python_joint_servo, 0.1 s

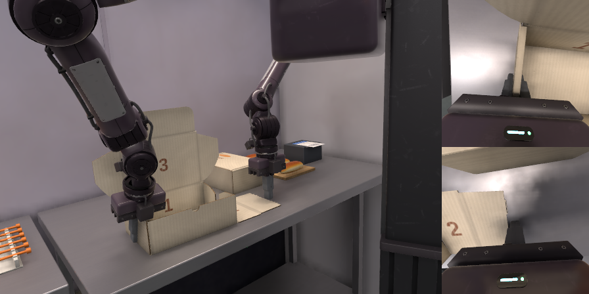R joints 65 50 -123 111 -43 -31 -13, 271 -210 13, 0 0 -100, -43 -90 0, 0. L joints 70 42 -121 94 -26 -25 -73, 453 163 22, 30 -14 -94, -43 -90 0, 10. Torso joints 931. Base. Camera -93 692 367, 49 -85 -20, -87 -49 -7
right.servo_j([1.136, 0.871, -2.154, 1.929, -0.747, -0.549, -0.221])
right.gripper.move(0.000)
left.servo_j([1.216, 0.728, -2.110, 1.647, -0.460, -0.441, -1.273])
left.gripper.move(0.010)
torso.move(0.931)
base.move(0.000, 0.000, 0.000)

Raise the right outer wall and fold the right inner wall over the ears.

right.servo_j([1.114, 0.847, -2.115, 1.912, -0.775, -0.552, -0.205])
left.servo_j([1.200, 0.730, -2.122, 1.638, -0.394, -0.452, -1.304])
left.gripper.move(0.008)
